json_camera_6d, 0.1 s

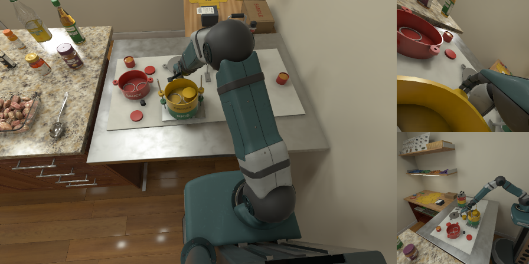R -91 -256 933, 0 46 89, -37 -82 43, 54, tips 15 12 125, 24 81 126, 7 81 126. Base. Head -4 62. Camera 764, 0 -47 -88
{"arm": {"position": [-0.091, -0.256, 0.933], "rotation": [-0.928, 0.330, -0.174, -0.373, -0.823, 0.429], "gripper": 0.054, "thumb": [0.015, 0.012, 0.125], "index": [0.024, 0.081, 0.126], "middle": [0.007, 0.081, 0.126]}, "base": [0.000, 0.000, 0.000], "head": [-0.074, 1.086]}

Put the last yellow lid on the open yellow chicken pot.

{"arm": {"position": [-0.091, -0.256, 0.933], "rotation": [-0.928, 0.329, -0.173, -0.372, -0.822, 0.431], "gripper": 0.039, "thumb": [0.015, 0.021, 0.124], "index": [0.024, 0.076, 0.125], "middle": [0.007, 0.076, 0.125]}, "base": [0.000, 0.000, 0.000], "head": [-0.074, 1.085]}
